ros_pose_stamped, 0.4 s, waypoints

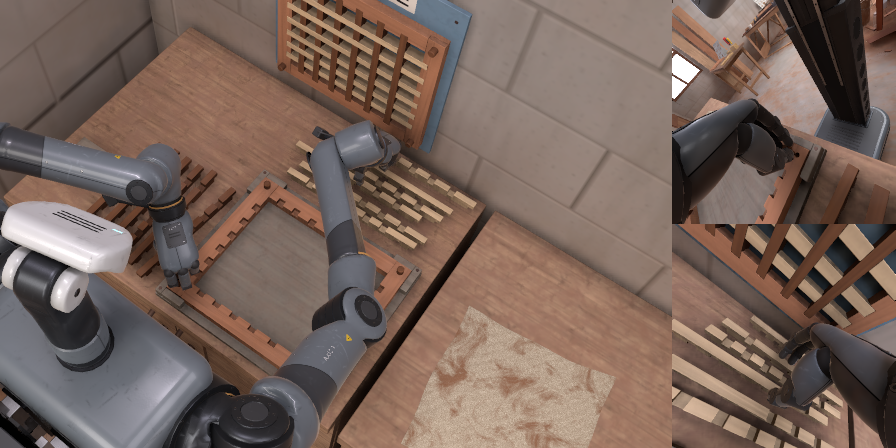R 726 2 925, -9 -1 -100, 100 2 -9, 50, tips 17 13 123, 27 80 125, 6 80 125, -13 40 66. L 303 142 945, 0 0 -100, 54 84 0, 2, tips 17 -38 122, 24 -56 124, 6 -56 125, -14 -43 56. Base. Camera -75 -387 2264, 43 24 -87, 59 -81 7
right_pose: {position: {x: 0.7264, y: 0.0020, z: 0.9254}, orientation: {x: -0.700, y: -0.713, z: 0.032, w: 0.028}}
right_gripper: {position: 0.0501}
right_thumb: {thumb_x: 0.0167, thumb_y: 0.0134, thumb_z: 0.1235}
right_index: {index_x: 0.0265, index_y: 0.0797, index_z: 0.1246}
right_middle: {middle_x: 0.0056, middle_y: 0.0804, middle_z: 0.1249}
right_ring: {ring_x: -0.0131, ring_y: 0.0403, ring_z: 0.0665}
left_pose: {position: {x: 0.3031, y: 0.1422, z: 0.9452}, orientation: {x: -0.284, y: -0.959, z: 0.000, w: 0.000}}
left_gripper: {position: 0.0022}
left_thumb: {thumb_x: 0.0168, thumb_y: -0.0376, thumb_z: 0.1220}
left_index: {index_x: 0.0243, index_y: -0.0562, index_z: 0.1243}
left_middle: {middle_x: 0.0056, middle_y: -0.0564, middle_z: 0.1249}
left_ring: {ring_x: -0.0136, ring_y: -0.0429, ring_z: 0.0563}
base: {forward: 0.0000, left: 0.0000, turn_left: 0.000}

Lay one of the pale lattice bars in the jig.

right_pose: {position: {x: 0.7263, y: 0.0016, z: 0.9234}, orientation: {x: -0.700, y: -0.713, z: 0.032, w: 0.028}}
right_gripper: {position: 0.0499}
right_thumb: {thumb_x: 0.0163, thumb_y: 0.0134, thumb_z: 0.1234}
right_index: {index_x: 0.0261, index_y: 0.0799, index_z: 0.1246}
right_ring: {ring_x: -0.0133, ring_y: 0.0402, ring_z: 0.0659}
left_pose: {position: {x: 0.3035, y: 0.1433, z: 0.9435}, orientation: {x: -0.284, y: -0.959, z: 0.000, w: 0.000}}
left_gripper: {position: 0.0000}
left_thumb: {thumb_x: 0.0219, thumb_y: -0.0688, thumb_z: 0.1059}
left_index: {index_x: 0.0223, index_y: -0.0373, index_z: 0.1151}
left_middle: {middle_x: 0.0056, middle_y: -0.0356, middle_z: 0.1125}
left_ring: {ring_x: -0.0134, ring_y: -0.0425, ring_z: 0.0566}
